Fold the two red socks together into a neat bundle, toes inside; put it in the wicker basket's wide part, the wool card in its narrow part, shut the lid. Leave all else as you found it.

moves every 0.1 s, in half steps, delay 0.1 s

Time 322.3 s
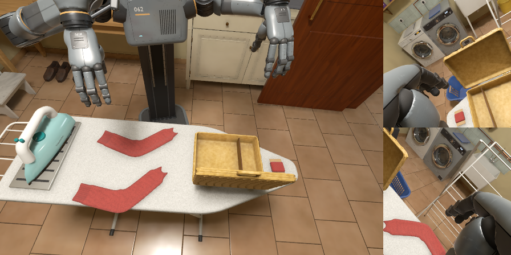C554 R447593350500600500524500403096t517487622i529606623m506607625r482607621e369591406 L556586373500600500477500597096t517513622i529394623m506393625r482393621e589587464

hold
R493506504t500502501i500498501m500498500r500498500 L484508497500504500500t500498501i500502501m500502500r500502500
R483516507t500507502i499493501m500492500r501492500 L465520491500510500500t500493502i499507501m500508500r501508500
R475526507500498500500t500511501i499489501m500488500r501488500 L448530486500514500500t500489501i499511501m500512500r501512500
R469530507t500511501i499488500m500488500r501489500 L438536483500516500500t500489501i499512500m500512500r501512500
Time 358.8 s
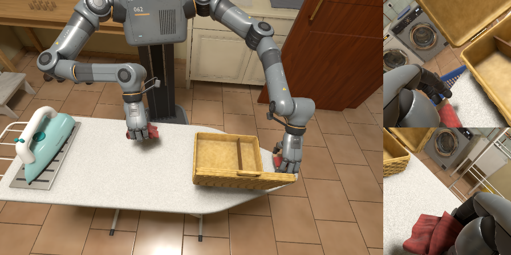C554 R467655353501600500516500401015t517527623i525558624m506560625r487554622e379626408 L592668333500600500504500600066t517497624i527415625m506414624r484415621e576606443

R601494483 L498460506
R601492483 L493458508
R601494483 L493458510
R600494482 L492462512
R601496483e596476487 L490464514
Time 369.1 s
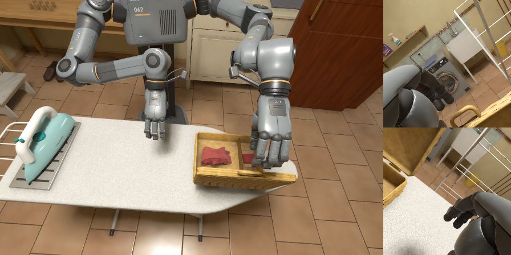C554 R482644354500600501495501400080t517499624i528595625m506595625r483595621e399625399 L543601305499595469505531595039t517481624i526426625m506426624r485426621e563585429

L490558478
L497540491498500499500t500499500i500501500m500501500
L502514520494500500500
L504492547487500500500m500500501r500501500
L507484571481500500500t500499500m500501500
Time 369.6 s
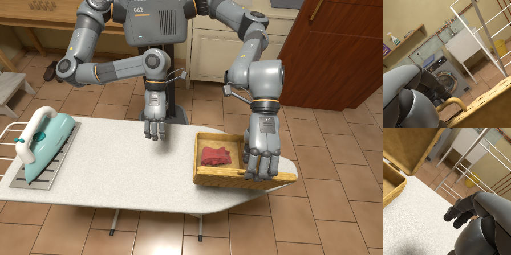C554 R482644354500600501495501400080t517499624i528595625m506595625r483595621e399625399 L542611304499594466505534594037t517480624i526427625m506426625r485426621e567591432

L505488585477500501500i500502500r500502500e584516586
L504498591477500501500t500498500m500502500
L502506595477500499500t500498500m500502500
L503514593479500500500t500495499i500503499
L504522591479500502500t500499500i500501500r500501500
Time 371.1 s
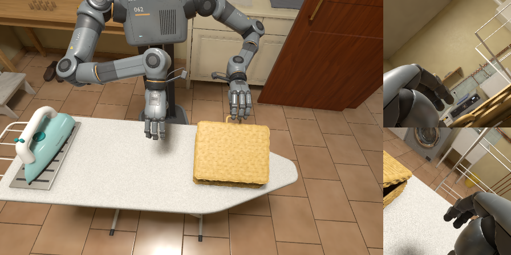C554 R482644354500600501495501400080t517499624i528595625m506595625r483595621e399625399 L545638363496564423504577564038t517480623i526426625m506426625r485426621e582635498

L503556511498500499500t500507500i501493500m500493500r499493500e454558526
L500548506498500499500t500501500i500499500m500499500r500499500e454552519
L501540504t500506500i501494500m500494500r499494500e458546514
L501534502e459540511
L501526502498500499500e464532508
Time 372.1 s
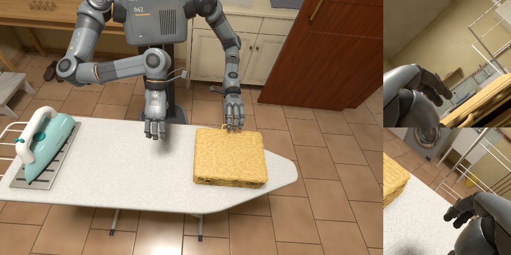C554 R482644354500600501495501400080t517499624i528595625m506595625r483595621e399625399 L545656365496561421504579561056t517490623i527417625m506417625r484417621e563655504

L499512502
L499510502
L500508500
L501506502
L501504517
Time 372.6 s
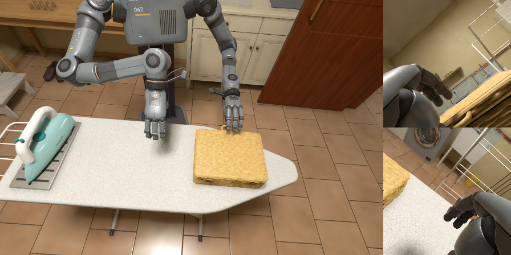C554 R482644355500600501495501400080t517499624i528595625m506595625r483595621e399625399 L545658365496561421504579561056t517490623i527417625m506417625r484417621e560657505

L500500534
L500494542504500499500
L501486538509500499500
L500472519513500500500
L499460504519500500500e616384477
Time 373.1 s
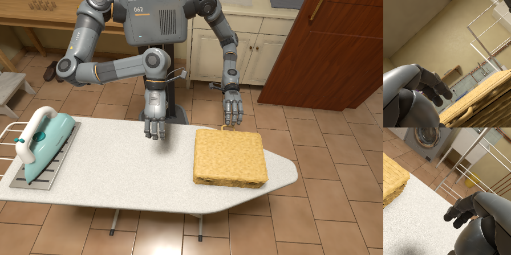C554 R482643355500600501495501400080t517499624i528595625m506595625r483595621e399625399 L545658373496564423504577564056t517490623i527417625m506417625r484417621e564652512

L497452497521500500500
L495440494525502499500
L495428494530502499500
L499436498528500498500
L501452498521498498500
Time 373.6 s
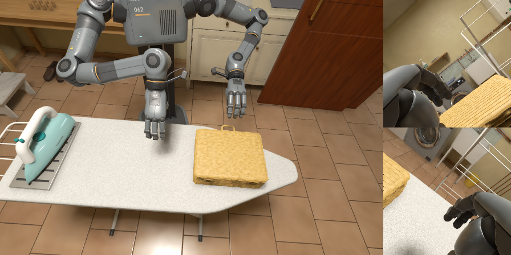C554 R482644354500600501495501400080t517499624i528595625m506595625r483595621e399625399 L545644374496579439505562579056t517490623i527417625m506417625r484417621e590615501

L500472500513498500500
hold
hold
hold
hold
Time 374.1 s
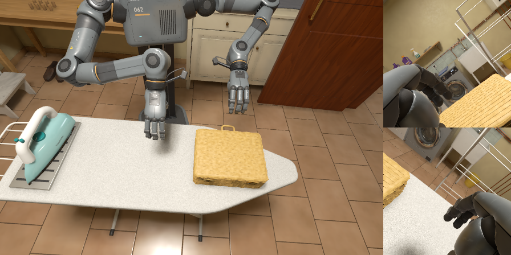C554 R482644355500600501495501400080t517499624i528595625m506595625r483595621e399625399 L545638374497585447504553585056t517490623i527417625m506417625r484417621e593600498

hold
hold
hold
hold
hold
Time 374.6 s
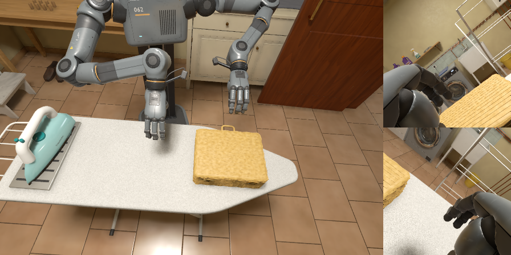C554 R482644354500600501495501400080t517499624i528595625m506595625r483595621e399625399 L545638374497585447504553585056t517490623i527417625m506417625r484417621e593600498

L500500500
hold
hold
hold
hold
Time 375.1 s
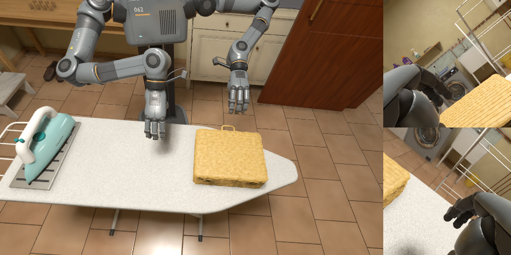C554 R482644354500600501495501400080t517499624i528595625m506595625r483595621e399625399 L545638374497585447504553585056t517490623i527417625m506417625r484417621e593600498

done
